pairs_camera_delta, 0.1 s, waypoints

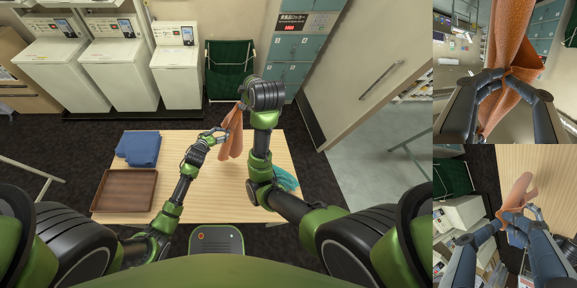R 109 -165 628, -9 13 99, -1 99 -13, 0, tips 0 -11 145, 12 3 146, -12 5 147. L 49 -66 800, 81 -38 44, -58 -63 51, 0, tips 0 8 143, 12 -9 145, -12 -10 146. Base. Head 0 57. Camera 1831, 0 -53 -85

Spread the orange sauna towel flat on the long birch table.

R: position x=+0 y=-1 z=+0 rotation rx=-0.2 ry=+0.2 rz=+0.0 thumb thumb_x=+0 thumb_y=+20 thumb_z=-10 index index_x=+0 index_y=-16 index_z=-8 middle middle_x=+0 middle_y=-17 middle_z=-9 | L: position x=-24 y=-1 z=-11 rotation rx=+0.4 ry=+3.9 rz=+6.1 grip=-1 thumb thumb_x=+0 thumb_y=-16 thumb_z=-9 index index_x=+0 index_y=+13 index_z=-6 middle middle_x=+0 middle_y=+14 middle_z=-6 | base forward=+0 left=+0 turn_left=+0.0 | head pan=+0.2 tilt=+0.0
